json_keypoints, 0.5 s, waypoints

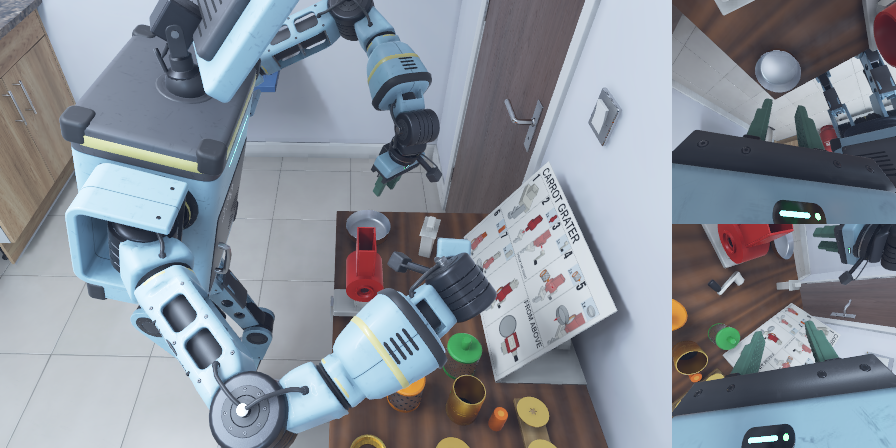R 516 -191 1136, 7 74 -67, 0 67 74, 57. L 417 145 1025, -25 20 -95, -72 -69 4, 33. Base. Camera 366 -765 1798, -5 71 -70, 100 7 0
{"right": {"points": [507.1, -280.1, 1216.4, 515.5, -216.6, 1107.9, 515.5, -165.3, 1165.1]}, "left": {"points": [446.3, 121.7, 1139.0, 397.5, 127.0, 1026.4, 435.5, 163.7, 1024.0]}, "base": [0.0, 0.0, 0.000]}

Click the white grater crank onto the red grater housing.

{"right": {"points": [507.6, -280.9, 1216.0, 515.9, -217.2, 1107.7, 515.9, -166.1, 1164.9]}, "left": {"points": [446.6, 120.9, 1139.0, 397.7, 126.2, 1026.3, 435.8, 163.0, 1024.0]}, "base": [52.3, -24.0, -0.261]}
